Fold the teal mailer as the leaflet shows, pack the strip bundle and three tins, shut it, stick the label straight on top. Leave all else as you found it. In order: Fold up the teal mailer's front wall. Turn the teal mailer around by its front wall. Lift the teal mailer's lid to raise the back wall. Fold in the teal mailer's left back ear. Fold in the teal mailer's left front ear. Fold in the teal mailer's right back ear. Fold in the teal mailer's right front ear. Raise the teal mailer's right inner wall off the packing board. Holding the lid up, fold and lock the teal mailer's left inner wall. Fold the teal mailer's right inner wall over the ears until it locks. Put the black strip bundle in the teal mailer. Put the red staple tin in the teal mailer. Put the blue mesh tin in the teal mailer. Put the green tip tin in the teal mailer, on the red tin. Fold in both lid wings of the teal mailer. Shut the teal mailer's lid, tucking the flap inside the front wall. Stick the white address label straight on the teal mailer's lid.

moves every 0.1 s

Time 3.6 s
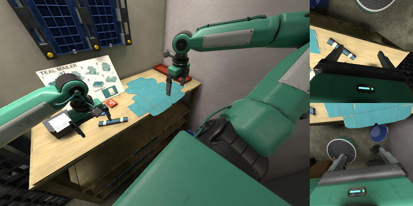C542 R526579359501600499570500571110e610509323 L434601318500600499430500428110e374565249 E454542

R500499498 L500499499
E510503
E534512
R500499499 E568523
E600534
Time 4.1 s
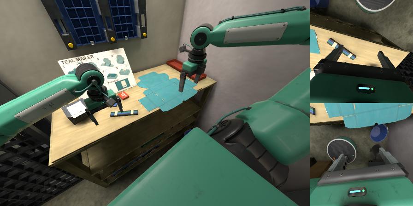C546 R548578353501600499581500558110e625508303 L451600329500600499419500441110e380563270 E464545

E620540
E625542
E612537
E583528
hold
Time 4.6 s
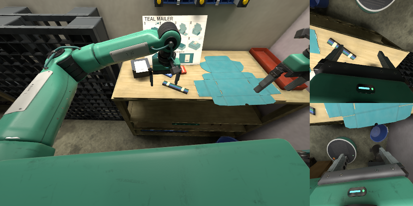C557 R609574308500600499600500504110e646504224 L514596341500600499400500496110e423559331 E497556

hold
hold
hold
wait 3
R499498499 L499498499
R499494499e501495502 L499494499e500495500
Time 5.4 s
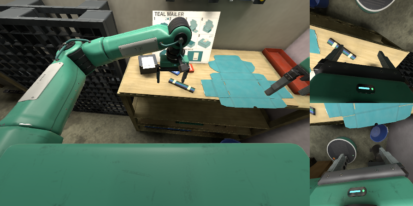C558 R612573304500600499600500500110e645503218 L519596340500600499400500500110e427559334 E500557

R499487498e501488502 L499488499e500489500
R499480498e501481502 L499481499e500482500
R499476499e500478502 L499476498e501478500
R499471499e499478501 L499471499e501475500
R499474499e500480501 L499474499e501478500
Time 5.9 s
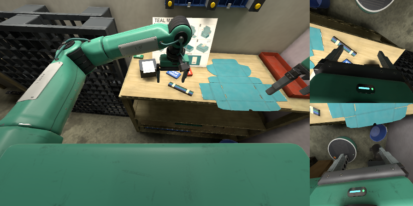C558 R612572304500600499600500500110e645503218 L519594340500600499400500500110e427558334 E500557

R499479499e501481502 L499479499e501481500
R499481499e501481503 L499481499e501481500
R499479499e501481502 L499480499e501481500
R499478499e501480502 L499479499e501481500
R499479498e501480502 L499480498e500481500
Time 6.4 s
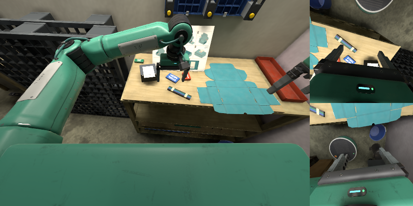C558 R612572304500600499600500500110e645503218 L519594340500600499400500500110e427558334 E500557

R499479498e501479502 L499479498e500479500
R499478499e501479502 L499478499e500479500
R499477499e500479503 L499477499e501479500
R499479499e501480502 L499479499e501481500
R499484499e502481503 L499484499e500483500
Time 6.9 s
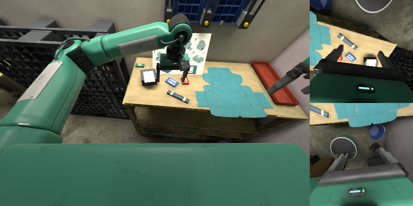C558 R612572304500600499600500500110e645503218 L519594340500600499400500500110e427558334 E500557

R499490499e502487504 L499491499e500489500
hold
hold
hold
hold
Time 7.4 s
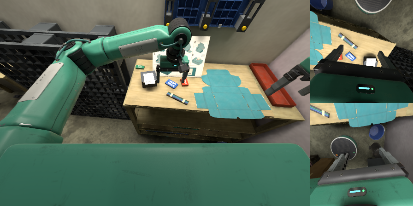C558 R612574304500600499600500500110e645503218 L519596340500600499400500500110e427559334 E500557

hold
hold
R500500500501499500500
R501502504503498499500
R503503508505496499500
R506504512507494499500e504506501
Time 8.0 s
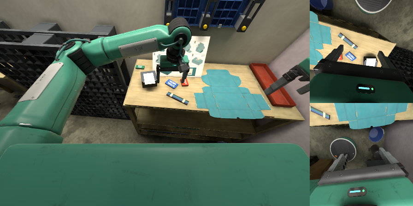C558 R613575306501600503600499503110e646505218 L519596340500600499400500500110e427559334 E500557

R508505516510492498500e504507500
R509506520512490497500e506510500
R510507523513488496500e507514501
R511507527515485494500e508516502
R511506531517483493500
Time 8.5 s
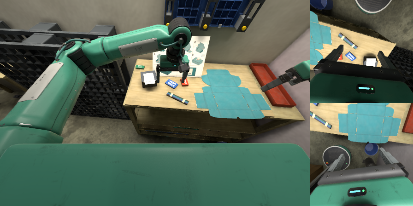C558 R619579318503597525597491523110e649510217 L519596340500600499400500500110e427559334 E500557

R510505534519481492500
R508503535520479490500
R504501536521476487500
R500499537522474485500e510526506
R495496538524473483500e511529506
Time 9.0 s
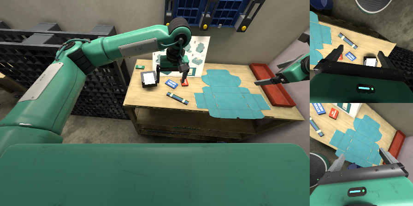C558 R622581338502580560575459551110e654522219 L519596340500600499400500500110e427559334 E500557

R490492536525472481500e509527508
R485488533525471479500e508525508
R481483529526472477500e507524508
R476479524527472475500e506525509
R471477518527472474500e505522509
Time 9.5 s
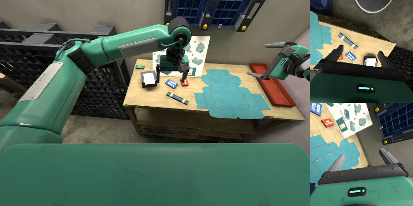C558 R614574355487545588520414547110e658535222 L519596340500600499400500500110e427559334 E500557

R466478513528472473500e505522510
R461481506528472473500e504522511
R455485500528471471500
R451490493528470470500
R448496486527470469500
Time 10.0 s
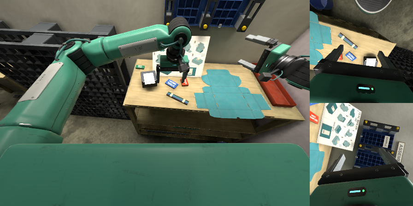C558 R592566358452514586458409491110e660545228 L519596340500600499400500500110e427559334 E500557

R447504480527469469500
R448513474528468468500
R453521470527468469500
R459528468525468469500
R465534466524468469500
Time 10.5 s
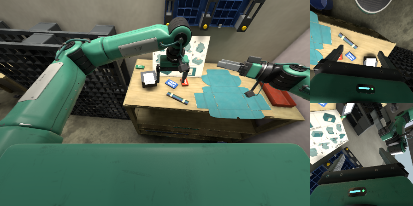C558 R567574344417517552445464425110e660552236 L519596340500600499400500500110e427559334 E500557

R473539466523468469500e499514519
R481543468522468470500
R490545471520468471500
R499546474518469471500e498509521
R506544477517470471500e498500521
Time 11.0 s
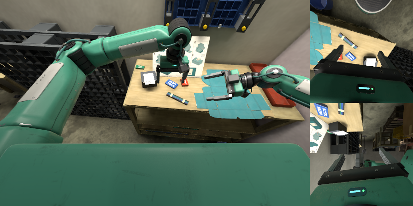C558 R559599328416552513496519402110e660559246 L519596340500600499400500500110e427559334 E500557

R513541482515471473500e497493521 Le501500501
R518538486513473474500e497496521
R523534490512475474500e497498518
R525529494510477476500e496500517
R526523497508479477500e497499516
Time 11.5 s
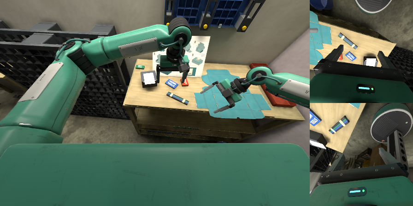C558 R570618322447585495554529421110e658557254 L519596340500600499400500500110e427559334 E500557

R526518499507481479500e497498514
R526514502506483481500e497498513
R524510503504486482500e497498513
R521507503503488484500e497499512
R518504504503490487500e498498509
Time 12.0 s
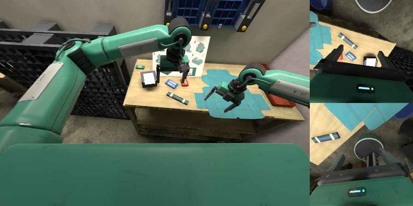C558 R583626323481598493582512445110e657556260 L519596340500600499400500500110e427559334 E500557

R515503503503492490500
R511501502502494492500
R507500501501496494500
R503499501
R501499500500499499500
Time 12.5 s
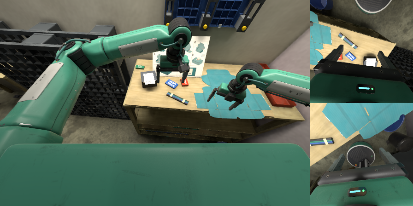C558 R589627325494600495588503453110e656555262 L519596340500600499400500500110e427559334 E500557

hold
hold
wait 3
R498498498
hold
R498498498
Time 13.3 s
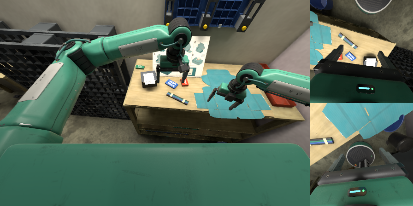C558 R589627324494600495589503454110e656555262 L519596340500600499400500500110e427559334 E500557

hold
R499499499
B500500499
B502498493
B506494483
L500499499 B510490471
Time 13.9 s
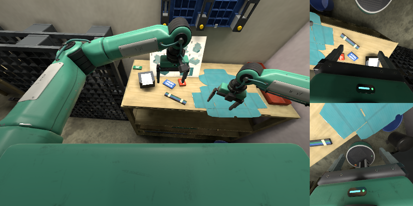C557 R590626325495600495589502454110e656555264 L519596340500600499400500500110e427559333 E500557

B514486460
B517483451
B520480441
B522477434
B523475429
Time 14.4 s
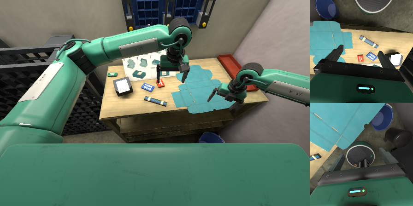C558 R589627324494600495589503454110e654555265 L519596340500600499400500500110e424559331 E500557

B525474425
B526473421
B525473422
B524473424
B524474426
